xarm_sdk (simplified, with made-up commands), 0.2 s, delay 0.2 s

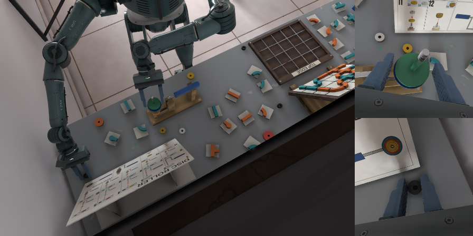R 716 -446 16, 69 12 -72, 18 -98 0, 22. L 510 -104 143, 70 -1 -71, -1 -100 1, 61. Base. Camera 897 -70 981, -34 5 -94, 21 98 -2
right.set_servo_cartesian([715.7, -446.5, 16.3, 179.8, -44.2, 10.5])
right.set_gripper_position(168)
left.set_servo_cartesian([510.0, -104.1, 143.1, 179.1, -44.6, 0.1])
left.set_gripper_position(469)
base.move(0.0, 0.0, 0.0)

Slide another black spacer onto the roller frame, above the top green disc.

right.set_servo_cartesian([714.5, -445.5, 24.9, 179.8, -44.2, 11.0])
right.set_gripper_position(81)
left.set_servo_cartesian([500.3, -103.0, 149.1, 179.1, -44.6, 0.1])
base.move(-0.1, -0.1, 0.0)
